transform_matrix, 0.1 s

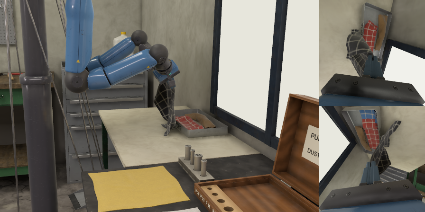R 441 -100 1040, 45 62 -65, -84 6 -53, 2. L 449 39 1043, 53 -4 -85, 84 -6 53, 2. Base. Camera -31 -1522 1289, 27 93 -23, 96 -28 1
right matrix: 0.290 -0.845 0.449 0.441 -0.785 0.058 0.616 -0.100 -0.547 -0.532 -0.647 1.040; gripper: 0.002
left matrix: 0.068 0.845 0.530 0.449 0.998 -0.058 -0.037 0.039 -0.001 0.532 -0.847 1.043; gripper: 0.002
base: 0.000 0.000 0.000

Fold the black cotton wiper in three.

right matrix: 0.283 -0.846 0.453 0.441 -0.790 0.062 0.610 -0.102 -0.544 -0.530 -0.651 1.039; gripper: 0.000
left matrix: 0.066 0.846 0.530 0.449 0.998 -0.058 -0.032 0.040 0.003 0.531 -0.848 1.042; gripper: 0.005
